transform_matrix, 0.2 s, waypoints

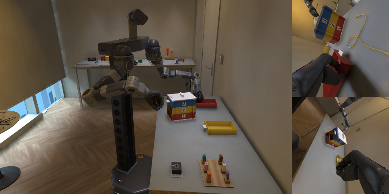R 359 -307 1093, 42 13 -90, -4 99 13, 0, tips 15 42 124, 21 51 126, 5 50 125, -12 51 122, -28 53 109. L 425 433 873, 43 -11 -90, 0 99 -12, 0, tips 17 -40 123, 21 -52 126, 7 -50 124, -13 -46 121, -28 -49 110. Base. Camera 814 -1244 1570, -46 81 -36, 88 48 -4
right matrix: -0.908 -0.045 0.416 0.359 0.012 0.991 0.134 -0.307 -0.418 0.127 -0.899 1.093; gripper: 0.000; thumb: 0.015 0.042 0.124; index: 0.021 0.051 0.126; middle: 0.005 0.050 0.125; ring: -0.012 0.051 0.122; little: -0.028 0.053 0.109
left matrix: -0.904 -0.004 0.427 0.425 -0.056 0.993 -0.109 0.433 -0.423 -0.122 -0.898 0.873; gripper: 0.000; thumb: 0.017 -0.040 0.123; index: 0.021 -0.052 0.126; middle: 0.007 -0.050 0.124; ring: -0.013 -0.046 0.121; little: -0.028 -0.049 0.110
base: 0.000 0.000 0.000

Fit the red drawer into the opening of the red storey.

right matrix: -0.908 -0.044 0.416 0.359 0.013 0.991 0.135 -0.307 -0.418 0.128 -0.899 1.093; thumb: 0.016 0.044 0.123; index: 0.021 0.048 0.125; middle: 0.005 0.049 0.125; little: -0.028 0.054 0.109
left matrix: -0.906 0.022 0.423 0.421 -0.032 0.992 -0.120 0.425 -0.422 -0.122 -0.898 0.896; thumb: 0.023 -0.084 0.092; index: 0.017 -0.019 0.106; middle: 0.006 -0.037 0.116; ring: -0.011 -0.040 0.118; little: -0.027 -0.049 0.110
